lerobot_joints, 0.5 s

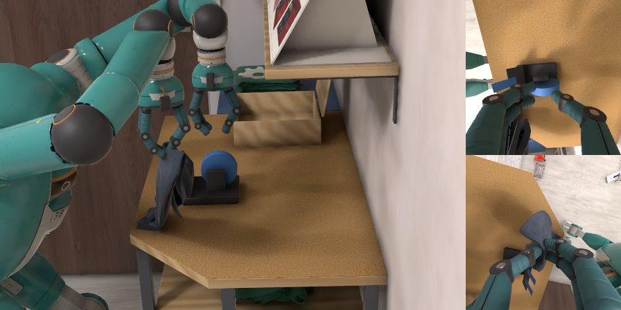R joints 134 67 -62 115 -62 105 61, 409 -120 193, 1 0 -100, -92 -40 -1, 1, tips 0 -10 145, 12 8 146, -12 8 147. L joints 141 60 -81 103 -66 95 73, 474 88 155, 0 1 -100, 100 -1 0, 24, tips 0 21 146, 12 -20 146, -12 -21 147. Torso joints 316. Base. Camera 745 -1443 774, -14 90 -41, 99 13 -4
{"right_j1.pos": 134.5, "right_j2.pos": 66.8, "right_j3.pos": -62.1, "right_j4.pos": 114.6, "right_j5.pos": -61.6, "right_j6.pos": 104.8, "right_j7.pos": 60.5, "right_grip.pos": 1, "right_thumb_x.pos": 0.0, "right_thumb_y.pos": -10.0, "right_thumb_z.pos": 145.3, "right_index_x.pos": 11.5, "right_index_y.pos": 7.5, "right_index_z.pos": 146.1, "right_middle_x.pos": -11.5, "right_middle_y.pos": 8.4, "right_middle_z.pos": 146.7, "left_j1.pos": 140.8, "left_j2.pos": 60.2, "left_j3.pos": -80.6, "left_j4.pos": 102.7, "left_j5.pos": -65.8, "left_j6.pos": 95.0, "left_j7.pos": 73.4, "left_grip.pos": 19, "left_thumb_x.pos": 0.0, "left_thumb_y.pos": 21.1, "left_thumb_z.pos": 145.7, "left_index_x.pos": 11.5, "left_index_y.pos": -19.5, "left_index_z.pos": 146.5, "left_middle_x.pos": -11.5, "left_middle_y.pos": -20.6, "left_middle_z.pos": 146.5, "t1.pos": 315.5, "forward.pos": 0.0, "left.pos": 0.0, "turn_left.pos": 0.0}

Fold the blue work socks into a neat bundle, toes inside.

{"right_j1.pos": 134.4, "right_j2.pos": 66.8, "right_j3.pos": -62.1, "right_j4.pos": 114.5, "right_j5.pos": -61.6, "right_j6.pos": 104.8, "right_j7.pos": 60.5, "right_grip.pos": 0, "right_thumb_x.pos": 0.0, "right_thumb_y.pos": 19.6, "right_thumb_z.pos": 126.6, "right_index_x.pos": 11.5, "right_index_y.pos": -15.0, "right_index_z.pos": 133.8, "right_middle_x.pos": -11.5, "right_middle_y.pos": -16.7, "right_middle_z.pos": 133.7, "left_j1.pos": 140.8, "left_j2.pos": 60.2, "left_j3.pos": -80.6, "left_j4.pos": 102.7, "left_j5.pos": -65.8, "left_j6.pos": 95.0, "left_j7.pos": 73.4, "left_grip.pos": 19, "left_thumb_x.pos": 0.0, "left_thumb_y.pos": 21.3, "left_thumb_z.pos": 145.7, "left_index_x.pos": 11.5, "left_index_y.pos": -19.9, "left_index_z.pos": 146.6, "left_middle_x.pos": -11.5, "left_middle_y.pos": -20.6, "left_middle_z.pos": 146.9, "t1.pos": 315.5, "forward.pos": -0.1, "left.pos": -0.1, "turn_left.pos": 0.0}
